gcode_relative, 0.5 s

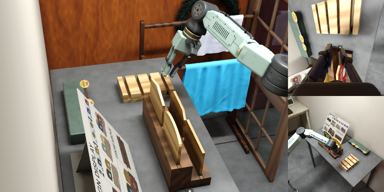R 830 62 149, 38 23 -90, -80 -41 -45, 20. Base. Camera 563 1281 1006, 22 -76 -62, -95 -30 2

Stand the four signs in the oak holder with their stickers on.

G91 G1 X145.3 Y1.0 Z-22.5 A11.3 B-20.7 C0.0 S20.5
